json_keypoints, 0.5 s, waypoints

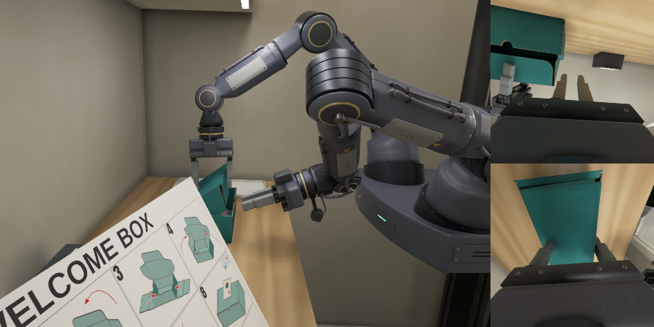R 568 -119 914, -5 14 -99, -99 10 6, 77. L 487 33 920, 94 -6 -34, 5 100 -5, 20. Base. Camera 559 813 1222, -8 -96 -26, -100 7 4
{"right": {"points": [573.7, -136.5, 1033.0, 615.9, -124.1, 911.3, 519.8, -114.4, 917.5]}, "left": {"points": [374.7, 41.1, 961.8, 488.1, 53.4, 919.4, 486.1, 13.3, 921.5]}, "base": [0.0, 0.0, 0.000]}

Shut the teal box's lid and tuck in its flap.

{"right": {"points": [558.6, -135.0, 1011.9, 603.0, -122.6, 888.7, 496.1, -112.2, 898.4]}, "left": {"points": [347.7, 102.5, 912.4, 464.5, 111.0, 876.2, 462.7, 64.1, 894.1]}, "base": [0.1, -0.1, 0.000]}
